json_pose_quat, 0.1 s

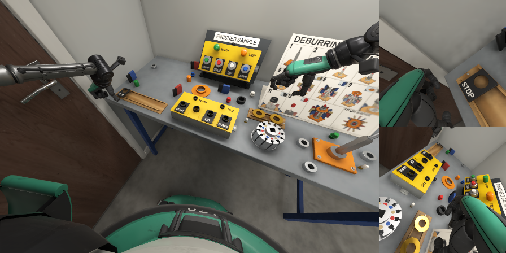R 541 -274 143, 0 1 -100, 36 93 1, 32, tips 16 15 109, 16 79 109, 6 44 74, -10 41 65, -22 39 59. L 530 474 32, 0 0 -100, -30 -95 0, 32, tips 16 -14 108, 16 -79 109, 6 -44 74, -10 -40 66, -21 -39 59. Base. Head 9 49. Camera 121 12 464, 56 10 -82, 15 -99 -2
{"right": {"position": [0.541, -0.274, 0.143], "rotation": [0.001, 0.181, 0.984, 0.004], "gripper": 0.032, "thumb": [0.016, 0.015, 0.109], "index": [0.016, 0.079, 0.109], "middle": [0.006, 0.044, 0.074], "ring": [-0.010, 0.041, 0.065], "little": [-0.022, 0.039, 0.059]}, "left": {"position": [0.530, 0.474, 0.032], "rotation": [0.002, -0.988, 0.153, 0.002], "gripper": 0.032, "thumb": [0.016, -0.014, 0.108], "index": [0.016, -0.079, 0.109], "middle": [0.006, -0.044, 0.074], "ring": [-0.010, -0.040, 0.066], "little": [-0.021, -0.039, 0.059]}, "base": [0.000, 0.000, 0.000], "head": [0.149, 0.859]}

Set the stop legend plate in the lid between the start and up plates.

{"right": {"thumb": [0.015, 0.015, 0.108], "ring": [-0.010, 0.041, 0.066], "little": [-0.022, 0.039, 0.060]}, "left": {"position": [0.541, 0.470, 0.037], "index": [0.015, -0.079, 0.109], "ring": [-0.010, -0.040, 0.065]}, "head": [0.148, 0.857]}
